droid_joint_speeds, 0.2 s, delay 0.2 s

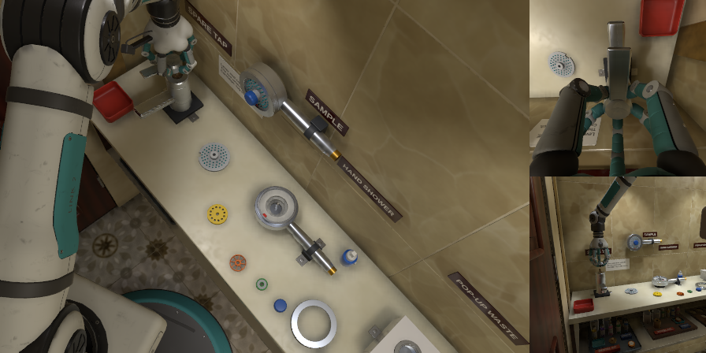R joints -17 58 72 0 49 7, 690 189 192, 1 0 -100, 99 17 1, 38, tips 0 -26 145, 25 -7 145, 16 21 145, -16 22 146, -25 -9 145. Torso joints 855. Camera 140 -204 1073, 39 8 -92, 41 -91 10

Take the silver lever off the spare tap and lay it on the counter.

[-0.07, -0.33, 0.80, 0.03, -0.44, 1.36, 0.85, 0.000, 0.000, 0.000, 0.000, 0.000, 0.000, 0.000, 0.000, 0.000, 0.000, 0.000, 0.000, -0.002, 0.005, -0.001, 0.000]
